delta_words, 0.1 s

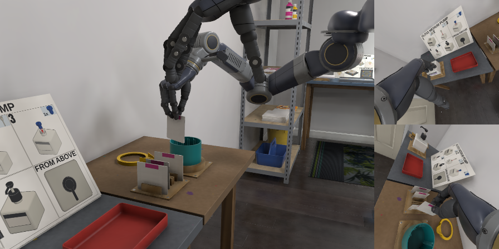R -31 202 925, -5 100 -5, -75 -7 -66, 0, tips 15 40 125, 24 52 126, 6 54 125, -10 40 61, -22 40 55. L 41 43 460, 0 100 0, 99 0 -15, 96, tips 15 12 123, 21 -106 124, 4 -106 125, -13 -107 122, -28 -104 102. Base. Camera 399, 0 24 97, 100 0 0

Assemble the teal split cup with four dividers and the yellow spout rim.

R right 18 away 27 cw 14t501506498i499497499m500497498r500500500l500500500 L right 0 tipaway 0 B500500500
